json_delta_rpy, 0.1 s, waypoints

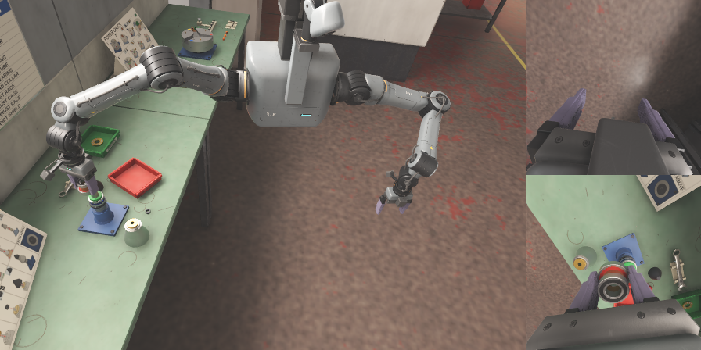R 350 -697 1150, 0 1 -100, -43 -90 0, 50. L 297 444 917, 0 0 -100, 0 -100 0, 94. Base. Camera 1147 -259 2043, -68 12 -72, 9 99 8

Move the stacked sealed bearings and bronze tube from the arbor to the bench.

{"right": {"position": {"x": 44.1, "y": 10.0, "z": -12.9}, "rotation": {"roll": -0.1, "pitch": -0.1, "yaw": -1.6}, "grip": 0.42}, "left": {"position": {"x": 0.3, "y": -0.4, "z": -0.1}}, "base": {"forward": 0.0, "left": 0.3, "turn_left": 0.0}}
